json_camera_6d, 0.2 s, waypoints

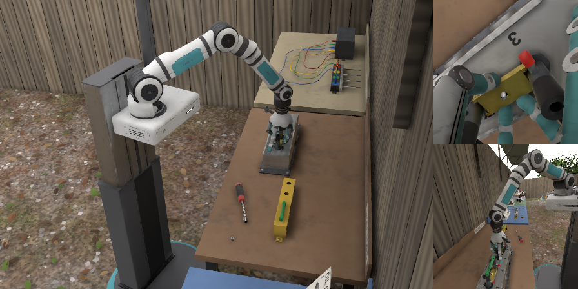R 297 -25 2248, 3 83 56, 97 12 -23, 28, tips 0 -23 147, 100 -33 140, 13 17 145, -12 17 145, -100 -33 140. Base. Camera 1346, -5 -83 -55
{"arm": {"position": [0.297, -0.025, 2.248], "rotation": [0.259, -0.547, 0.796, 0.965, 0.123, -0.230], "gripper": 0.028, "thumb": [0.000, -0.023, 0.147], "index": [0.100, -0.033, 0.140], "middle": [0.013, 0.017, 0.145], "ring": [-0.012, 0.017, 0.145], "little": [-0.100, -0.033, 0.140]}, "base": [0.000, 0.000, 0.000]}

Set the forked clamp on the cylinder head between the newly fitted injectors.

{"arm": {"position": [0.296, -0.025, 2.249], "rotation": [0.259, -0.547, 0.796, 0.965, 0.123, -0.230], "gripper": 0.029, "thumb": [0.000, -0.025, 0.147], "index": [0.100, -0.032, 0.140], "middle": [0.013, 0.018, 0.145], "ring": [-0.013, 0.018, 0.145], "little": [-0.100, -0.033, 0.140]}, "base": [0.000, 0.000, 0.000]}
